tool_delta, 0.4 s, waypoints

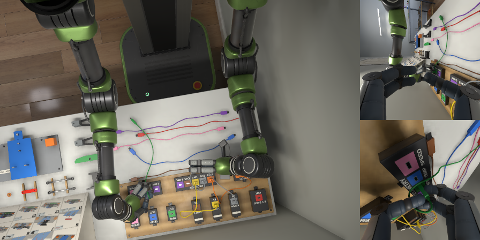R -100 1365 -157, 52 77 37, 2 -45 90, 0, tips 0 0 122, 12 15 133, -12 -3 124. L 36 1246 -57, -97 25 -2, 25 97 -4, 14, tips 0 16 130, 12 -15 130, -12 -15 131. Base. Camera 1401, 0 100 8, 100 0 0

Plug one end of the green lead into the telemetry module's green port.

R502500504499500500500t500486506i500498497m500516506 L499500500500500500501t500500500i500500500m500500500 B500500500
